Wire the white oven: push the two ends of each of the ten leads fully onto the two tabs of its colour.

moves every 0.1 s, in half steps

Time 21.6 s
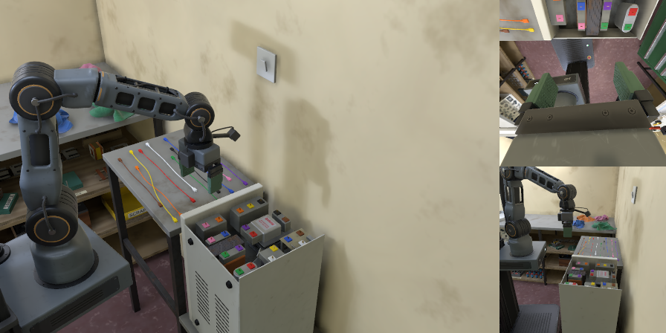C533 R472677500501600499571499429094e394605476

hold
B500500506
B501500521
B502500540
R499500502 B502500552
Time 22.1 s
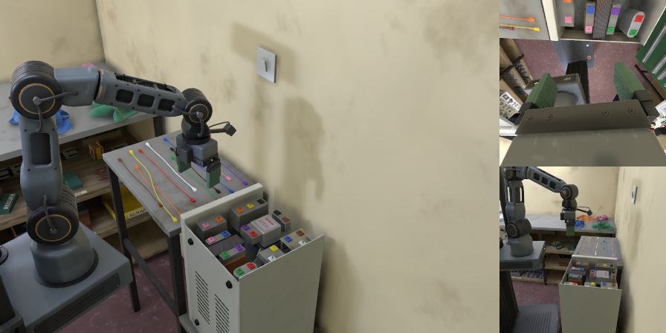C533 R469677507501600499576499435094e393605477

R499500502 B502500552
B502500541
B501500522
hold
R501500498
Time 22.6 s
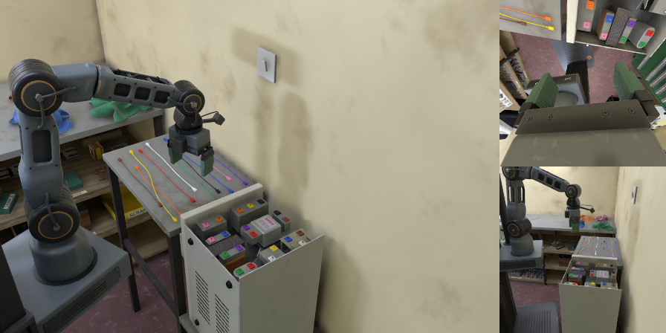C533 R464677517501600499582499443094e392605480

hold
hold
hold
hold
hold
R499510521493490496460
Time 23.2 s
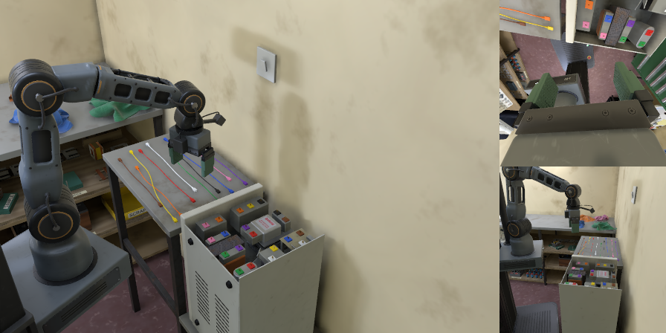C533 R464677517501600500582499443094e392605480

R495520544485480490460
R491532573475470486460
R489542591468462486500
R487552604463454488460
R487558611457452489460
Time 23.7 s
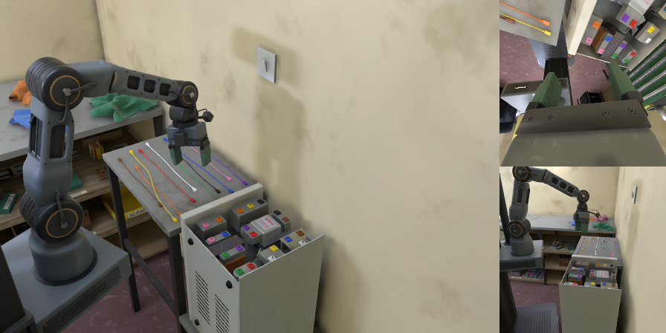C533 R462686536515596478594479471075e400607492

R487566608453452491460
R487574604452454493500
R489582598450454496500
R489588593449456498500
R489590591447460501500
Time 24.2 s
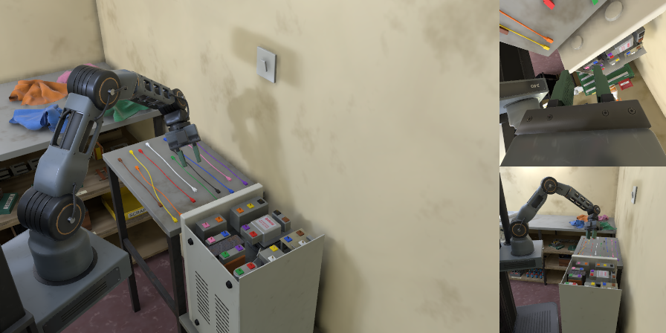C533 R459706564535578448593473523035e408626524

R490590584445464504500
R496588564448468507500
R503584540452474507500
R507568512462482506500
R509552494472488506500
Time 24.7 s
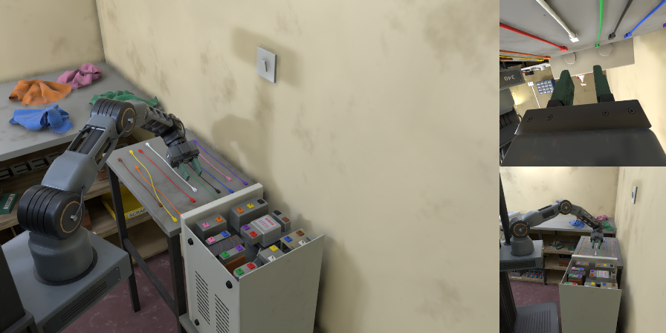C533 R458728579548552430584496554035e409658546

R508526491
R503510495496498502500
hold
R501500498500500500500
R500500500500500500483
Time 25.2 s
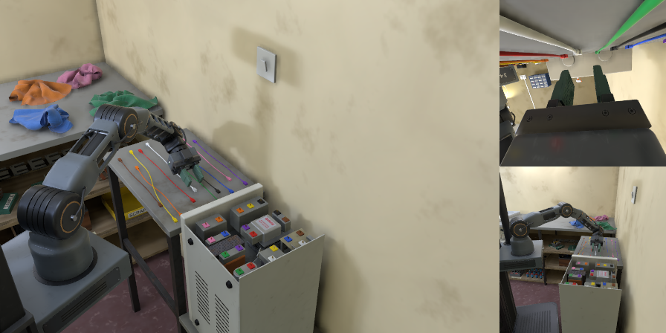C533 R459731578550548428582500557035e410661547

R499512502500498500500
R497522505
R497524505
R499520502
R498516499
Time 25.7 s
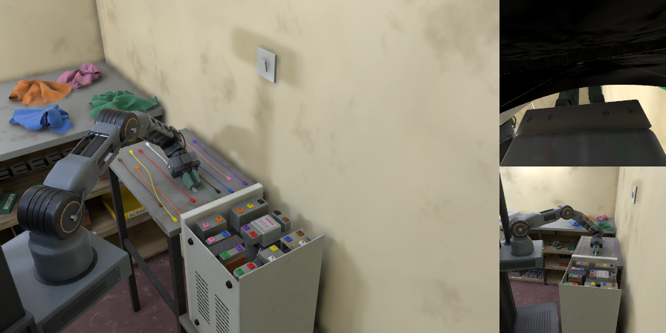C533 R458736578550548428582500558018e410665548

R500512500
hold
R500504500
R500504500500498500483
hold
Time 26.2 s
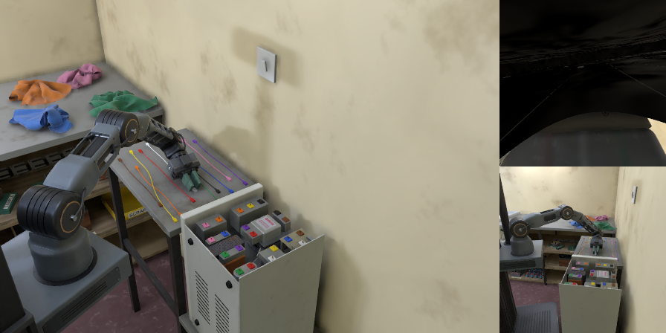C533 R458737578551548429581500558018e410666548

hold
hold
hold
hold
hold
hold
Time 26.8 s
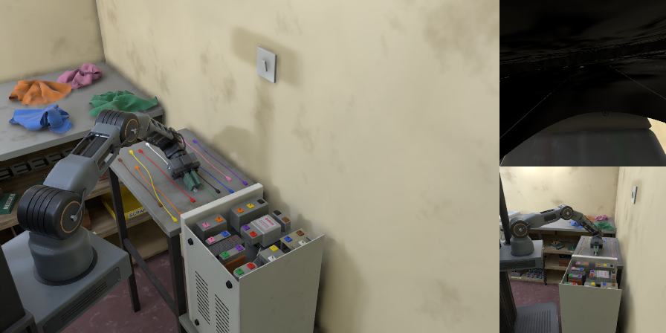C533 R458737579551548429581500558009e410666548

R501478496503502499500
R507452490507502497500
R527430473524506489500
R548426452538512482500
R562422438549516480500
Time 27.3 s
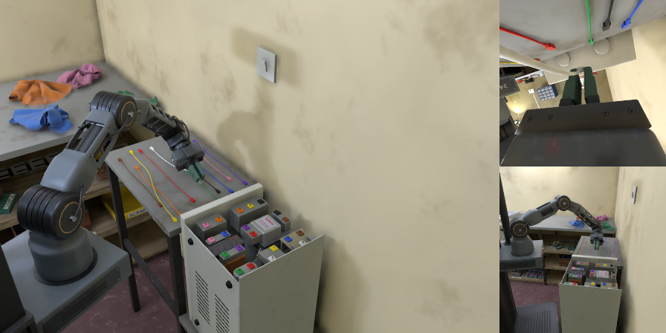C533 R465723571552557437584481552009e411649541

R568426432555520478500
R577440426558522481500
R585458422557524482500
R589478419558526485500
R590492418556528487500
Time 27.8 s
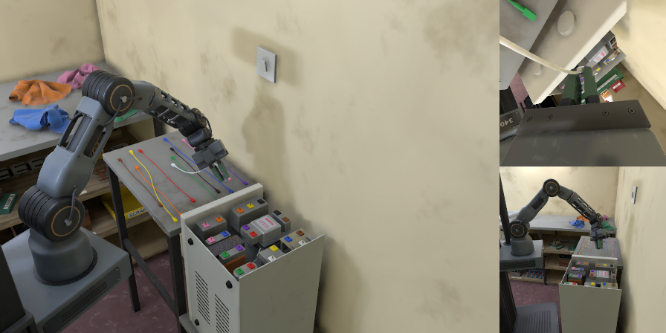C533 R487711551552576461585449513009e417626519

R591500416554528490500
R592504417555530493500
R591504419554530497500
R591502419555532500500
R592500417554532502500
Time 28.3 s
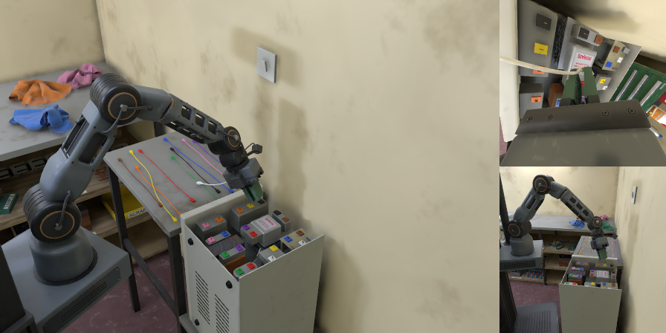C533 R511712528547587489580452463009e426621501

R592502417552534505500
R592502417549534508500
R591502419550534511500
R583514425549534513500
R572528434543530514500
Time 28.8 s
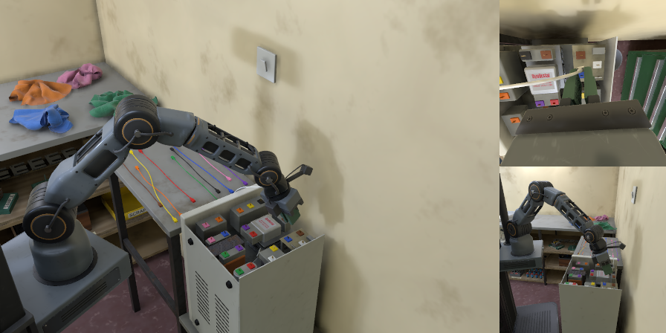C533 R534715507539591516565485426009e440628487

R554534454535524513500
R536530471525518509500
R516518487
hold
R500500500500500500500
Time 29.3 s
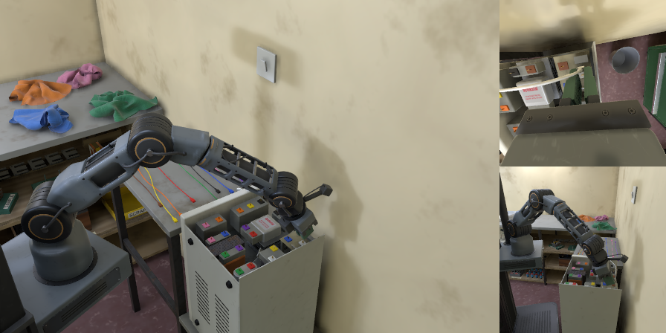C533 R541720501536590525557499418009e448637482

hold
hold
hold
R491512496500500500507
R483524493499500502500
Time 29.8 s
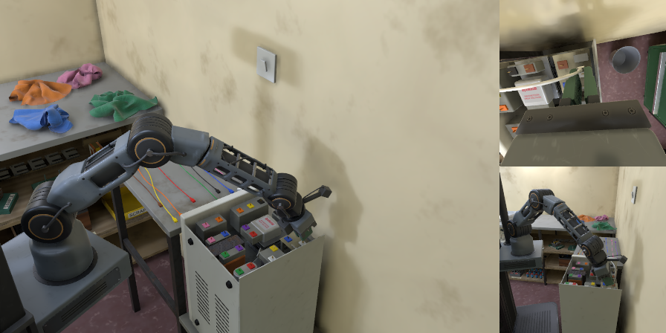C533 R540722500536590525557500418009e448637482

R481526492
R484520495
R491516496
R497514498
R500512500
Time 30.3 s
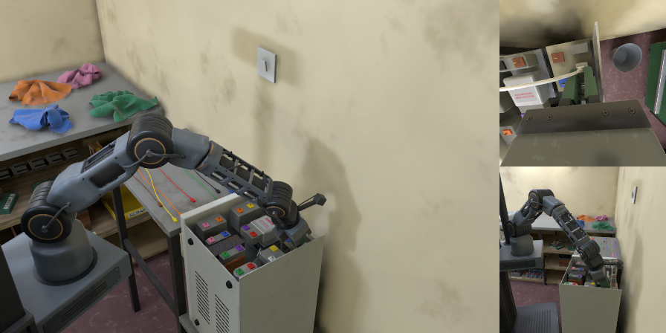C533 R537726499536590525558500418009e448637481

R500508500501500503500
R497504501493500514500
R494502498482500527500
R492500497475500534500
R491500496476500532500
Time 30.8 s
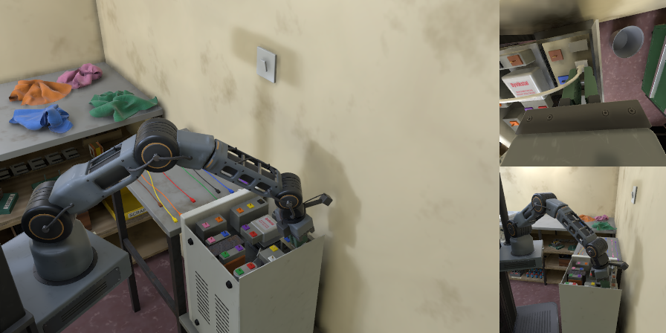C533 R536726499519597513557500418010e450641483

R493500496486500522500
R495502497493500510500
hold
hold
R499504502499500502490
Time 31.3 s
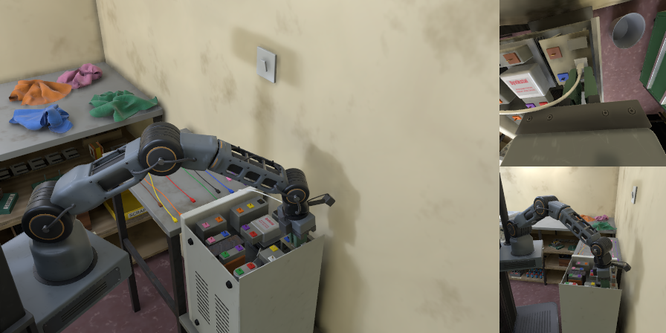C533 R536725498513599509557500418009e452644484

R502504504
hold
hold
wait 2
R502510501501500503500
R502516501499500504500
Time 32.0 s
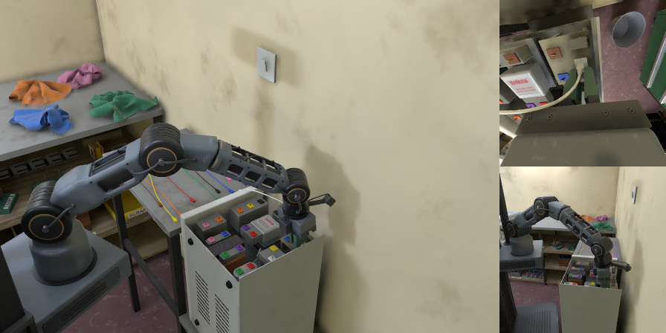C533 R536725498512599508557500418009e452645485

R502522501497500505500
R502526501496500507500
R502532501
R501534503
R501530503
